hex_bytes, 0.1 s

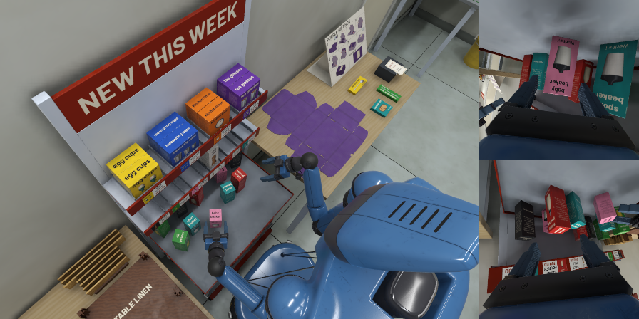R 202 1251 634, -76 64 9, -12 0 -99, 79. L -16 1379 409, -5 44 90, -100 -1 -6, 79. Base. Camera 2160, 6 87 48, 100 -7 0

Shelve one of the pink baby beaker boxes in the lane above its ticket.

80080080080080080029E7FA80488D80080080029A800800800
